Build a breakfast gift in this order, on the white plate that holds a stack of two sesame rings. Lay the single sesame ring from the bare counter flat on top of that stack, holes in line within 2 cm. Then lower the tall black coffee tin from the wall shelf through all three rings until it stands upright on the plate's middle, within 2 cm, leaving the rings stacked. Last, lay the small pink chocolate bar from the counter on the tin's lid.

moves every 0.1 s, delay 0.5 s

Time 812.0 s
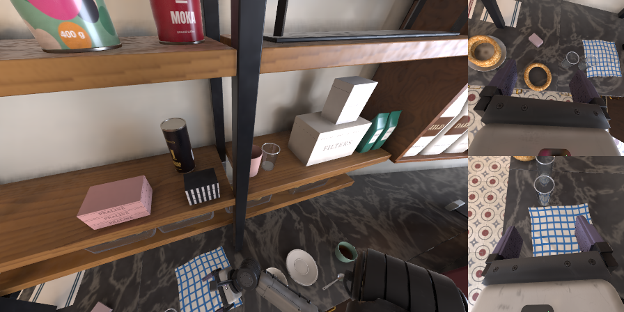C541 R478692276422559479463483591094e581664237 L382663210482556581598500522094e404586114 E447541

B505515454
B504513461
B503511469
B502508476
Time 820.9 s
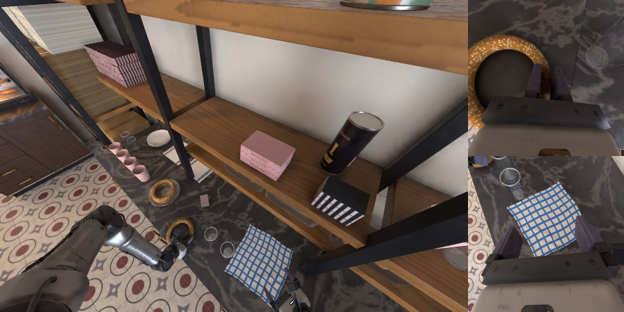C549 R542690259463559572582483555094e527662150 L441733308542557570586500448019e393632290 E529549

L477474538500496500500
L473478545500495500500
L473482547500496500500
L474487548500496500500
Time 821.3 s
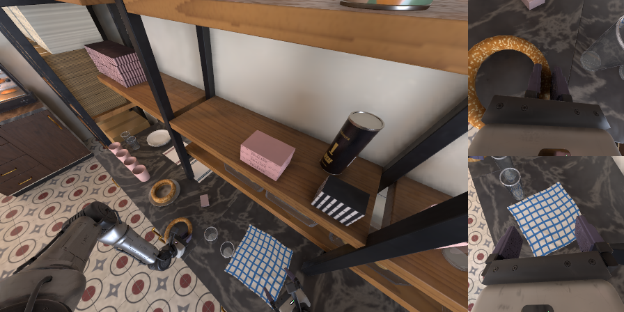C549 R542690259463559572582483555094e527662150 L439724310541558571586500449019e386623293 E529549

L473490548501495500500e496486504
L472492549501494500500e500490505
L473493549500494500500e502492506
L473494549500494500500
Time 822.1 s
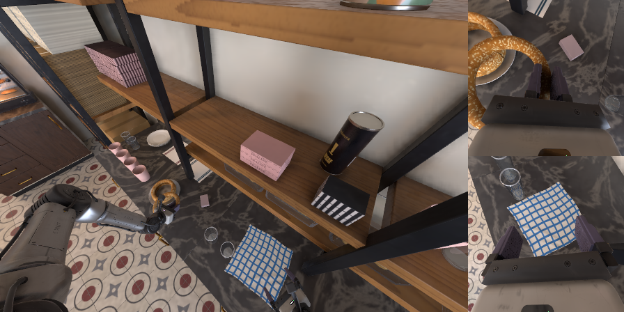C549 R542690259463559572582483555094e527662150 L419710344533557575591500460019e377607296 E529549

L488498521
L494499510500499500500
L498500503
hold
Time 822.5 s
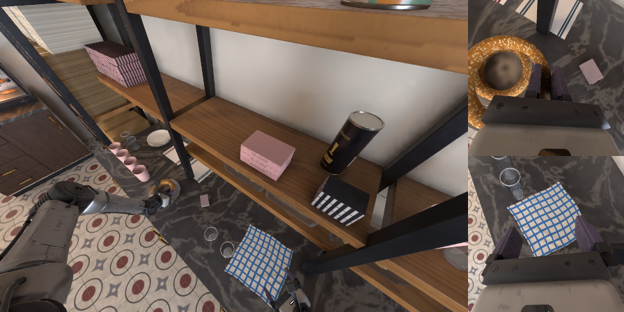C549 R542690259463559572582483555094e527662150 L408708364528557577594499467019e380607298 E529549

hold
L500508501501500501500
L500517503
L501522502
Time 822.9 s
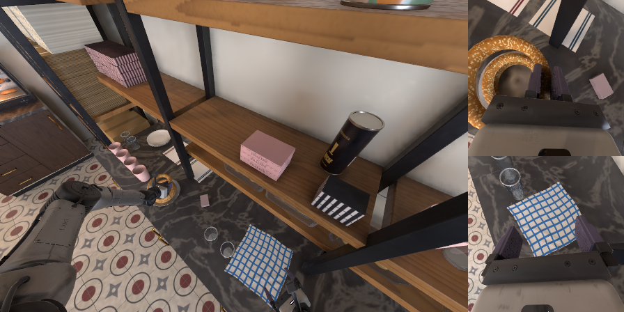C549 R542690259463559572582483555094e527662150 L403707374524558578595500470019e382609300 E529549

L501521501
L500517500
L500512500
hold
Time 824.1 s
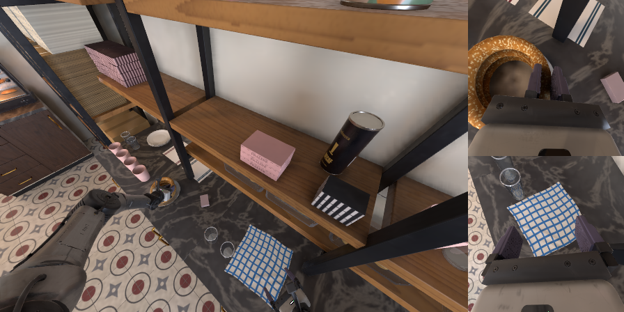C549 R542690259463559572582483555094e527662150 L403718375524557578596501470019e392621299 E529549

L500500500500500500540
L500500500500500500540
L500500500500500500540
L500500500500500500540
L500500500500500500535
hold
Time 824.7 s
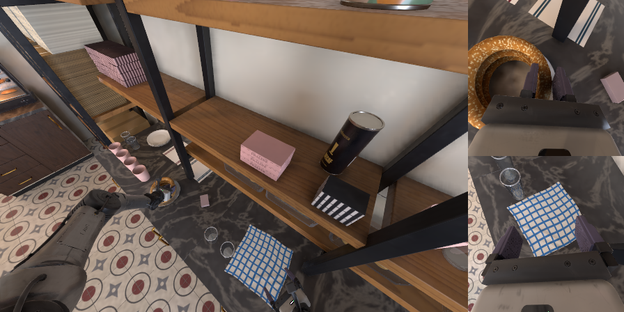C549 R542690259463559572582483555094e527662150 L403719375524557578596500470032e392621299 E529549

hold
hold
L499498500
L499489498
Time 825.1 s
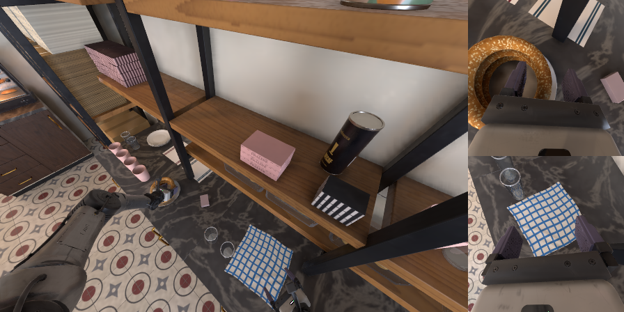C549 R542690259463559572582483555094e527662150 L403719375524557578596500470068e392621299 E529549

L500479496e481476503
L504471492500501500500e476468503
L511467488500502499500
L522467482500503499500
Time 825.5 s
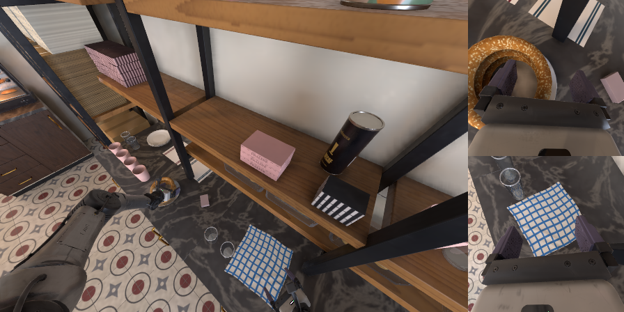C549 R542690259463559572582483555094e527662150 L403719375524557578596500470094e392621299 E529549

L534467478500504500500
L542470476500505500500
L544471475500506500500
L544472475500506500500e494481502
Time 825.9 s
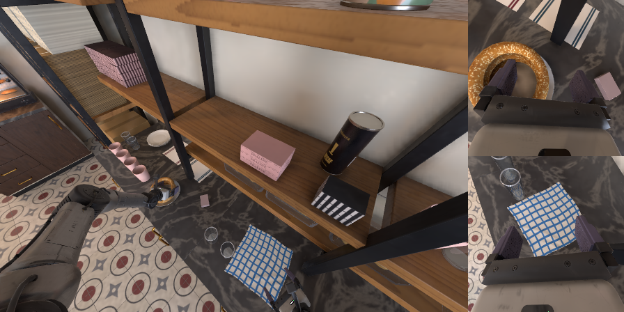C549 R542690259463559572582483555094e527662150 L403711373524557578595501470094e385612300 E529549

L544472475500505500500
L545472475500505499500
L545472474500505499500
L544472474500506500500
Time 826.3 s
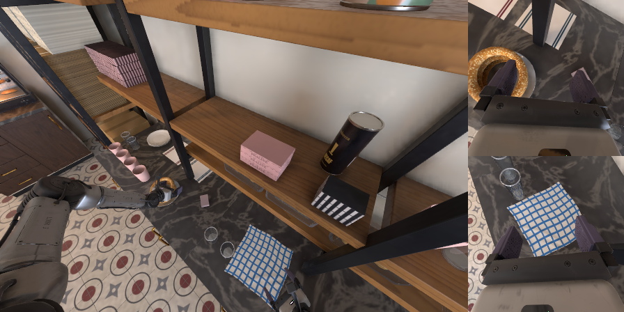C549 R542690259463559572582483555094e527662150 L416697365528557577594500465094e376600298 E529549

L544472475500506500500
L544472475500505500500e509495509
L544472474500505500500e513495512
L545472475500505500500
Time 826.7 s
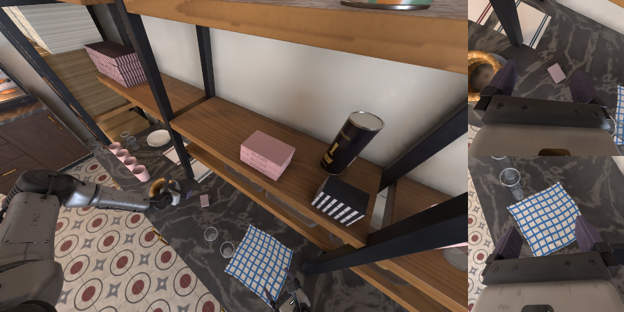C549 R542690259463559572582483555094e527662150 L435685354534557575591500458094e374593299 E529549

L544473475499505500500
L544472474500505499500
L544472474500506499500
L544472475500506500500
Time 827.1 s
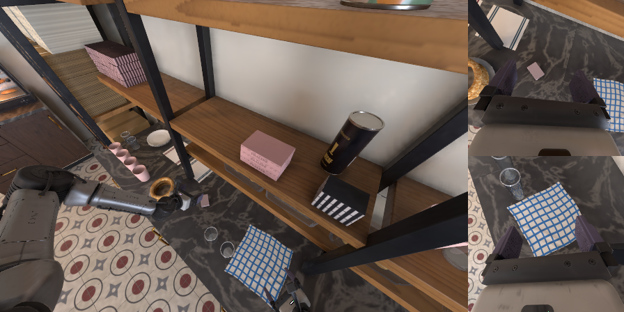C549 R542690259463559572582483555094e527662150 L453673343539558572587500452094e376591301 E529549

L544472475500505500500e534498520
L544472474500505500500e539497521
L544472474500505500500e542497520
L544472475500505500500e544497518
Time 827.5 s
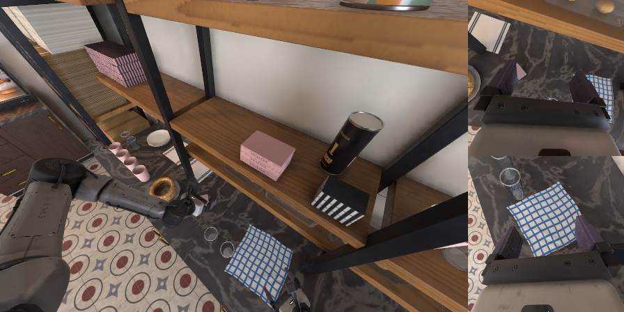C549 R542690259463559572582483555094e527662150 L472661332545558568584500445094e383590307 E529549

L544471475500505500500e548495516
L543470475500505500500e549492514
L542470475500506500500e550489511
L542468476500506500500
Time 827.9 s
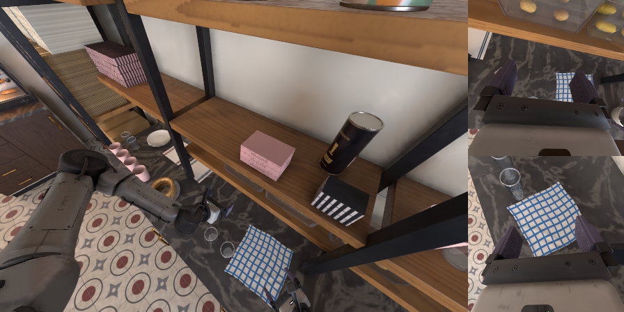C549 R542690259463559572582483555094e527662150 L493647319550558564578500438094e401590317 E529549

L542466477500506500500
L540463479500506499500
L538461481500506499500
L535457483500507500500
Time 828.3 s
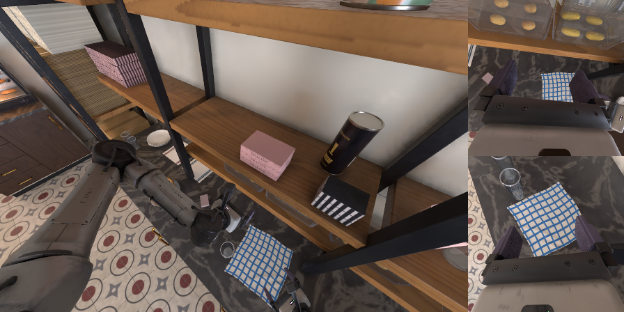C549 R542690259463559572582483555094e526662150 L509636310554558561574501433094e417588322 E529549

L532455487500507500500
L530452495500507499500
L530452503500507499500
L529453513501507499500
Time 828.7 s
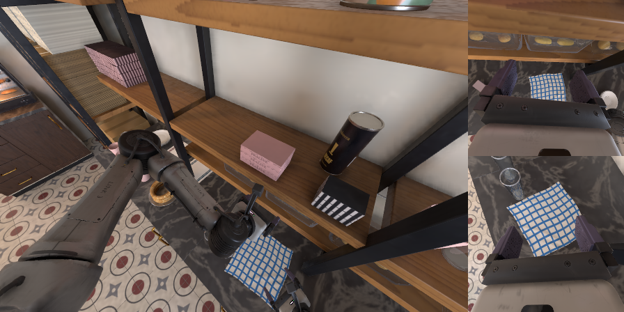C549 R542690259463559572582483555094e527662150 L529620299560557555567500426094e441578325 E529549

L529456521501507498500
L528459528501506498500
L527461532501506498500
L527463535501506498500
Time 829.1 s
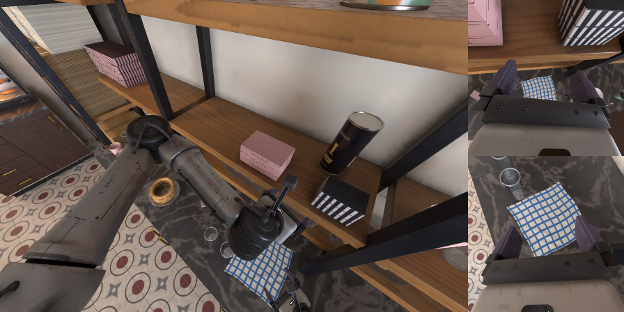C549 R542690259463559572582483555094e527662150 L541603295565557550561500420094e449568324 E529549

L526466537501505498500
L524469536501504498500
L521473533501504499500
L516480526501503499500
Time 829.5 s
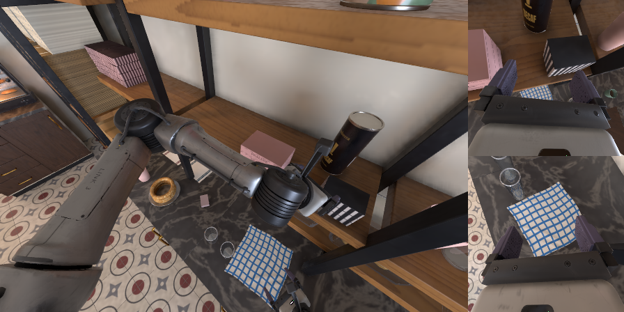C549 R542690259463559572582483555094e527662150 L554584303571556544552500415094e450557323 E529549

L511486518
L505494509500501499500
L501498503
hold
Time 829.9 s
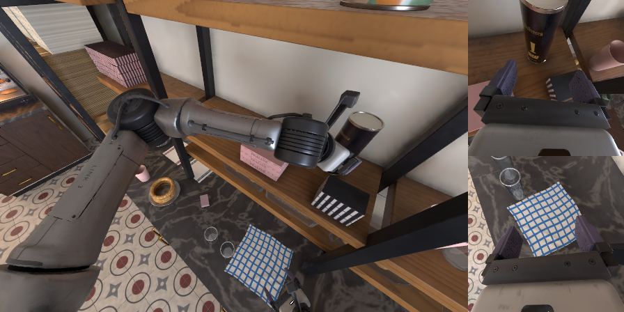C549 R542690259463559572582483555094e527662150 L565569318575553539546500411094e452551322 E529549

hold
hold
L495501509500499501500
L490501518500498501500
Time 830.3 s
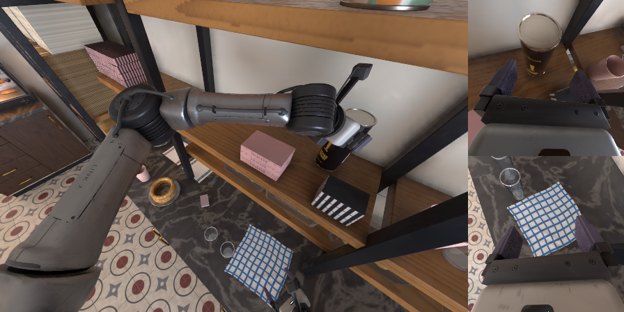C549 R542690259463559572582483555094e527662150 L570562326577552536543500410094e454549321 E529549

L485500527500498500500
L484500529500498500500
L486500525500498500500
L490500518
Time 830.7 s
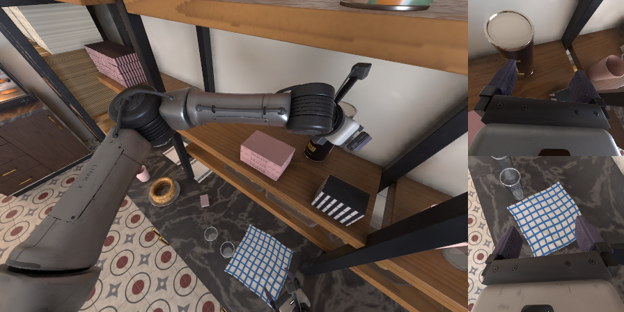C549 R542690259463559572582483555094e527662150 L570562326577552536543500410094e453549321 E529549

L495500510500499501500
hold
L500499500500500500500
hold
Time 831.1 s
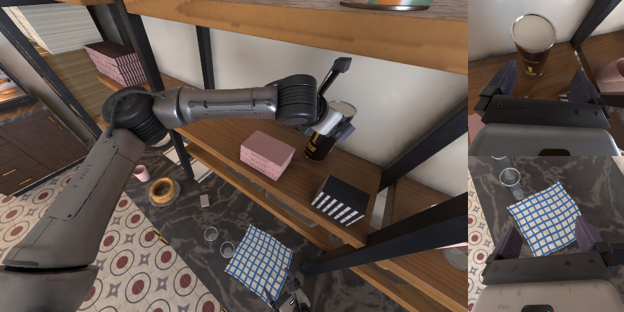C549 R542690259463559572582483555094e527662150 L564563336576553538545500411094e448550322 E529549

L501500501
L508502504
L516505508
L522506510
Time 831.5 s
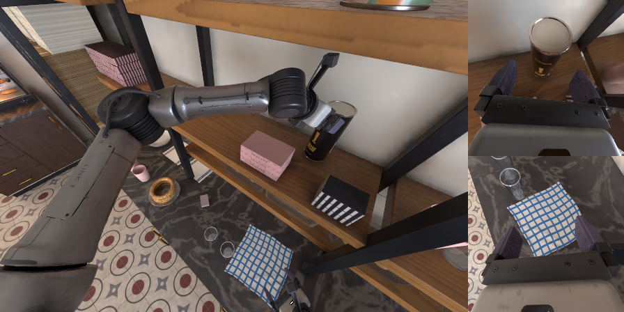C549 R542690259463559572582483555094e527662150 L562562341575553539546500411094e446551322 E529549

L524506512
L525506512
L525506512e526503494
L522506510e523502494
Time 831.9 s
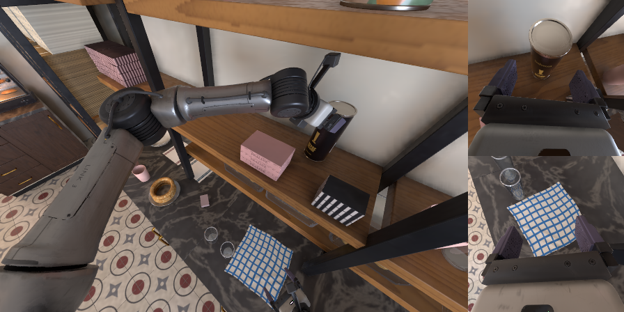C549 R542690259463559572582483555094e527662150 L565563343575553539546500411094e450552322 E529549

L517505508500500499500e518502495
L510503505
hold
hold
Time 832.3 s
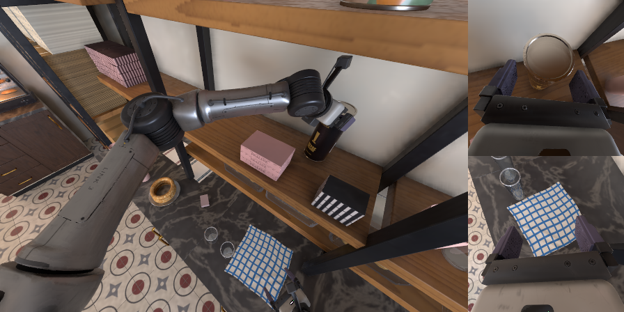C549 R542690259463559572582483555094e527662150 L574566347575553539546500411094e458553321 E529549

hold
L500500500500500500478
hold
hold
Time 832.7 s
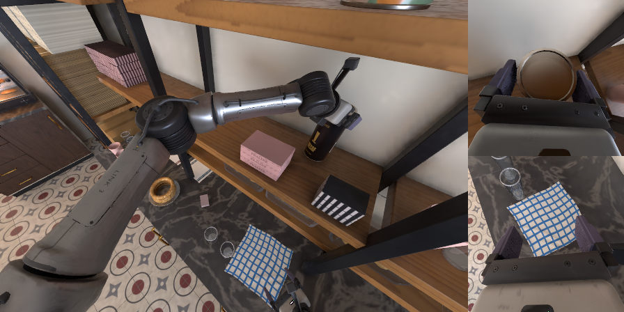C549 R542690259463559572582483555094e527662150 L580567350575553539546500411094e466554319 E529549

hold
hold
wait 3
L499498500
L496490501500500500490
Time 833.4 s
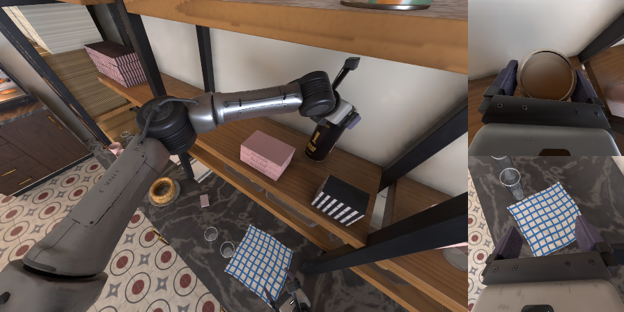C549 R542690259463559572582483555094e527662150 L580567350575553539546500411083e465554319 E529549

L491482504500499501500
L477483515500498500500
L463490525500496500500
L454497533500495500500
L454499534501495500500
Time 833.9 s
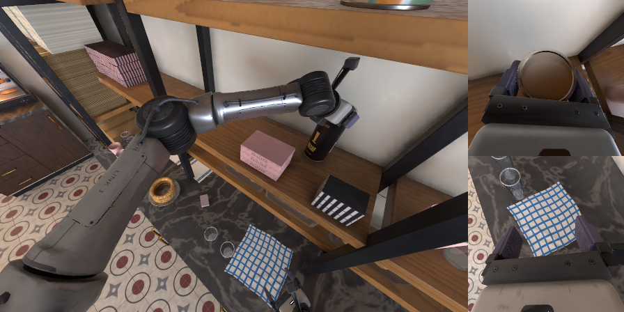C549 R542690259463559572582483555094e527662150 L580567350575553539546500411078e465554319 E529549

L453502534501495500500e463503507
L452501533500495500500e461502504
L451500532500496500500e463503503
L451501531500495500500e465505502
